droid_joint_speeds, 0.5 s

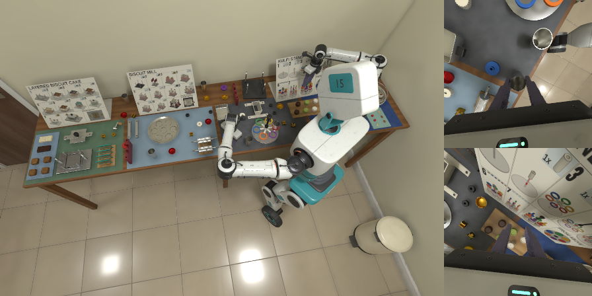R joints 126 69 -122 106 -78 89 32, 420 -380 963, 0 0 -100, 1 -100 0, 38. L joints 96 55 -102 106 -88 82 -36, 448 268 876, 0 0 -100, -100 -7 0, 41. Torso joints 333. Base. Camera -60 744 2175, 35 -28 -89, -65 -76 -2

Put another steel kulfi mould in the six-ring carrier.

[0.00, 0.00, 0.00, 0.00, 0.00, 0.00, 0.00, 0.70, 0.17, -0.01, 0.00, 0.01, 0.13, 0.11, 0.00, 0.76, -0.001, 0.000, 0.000, 0.000]
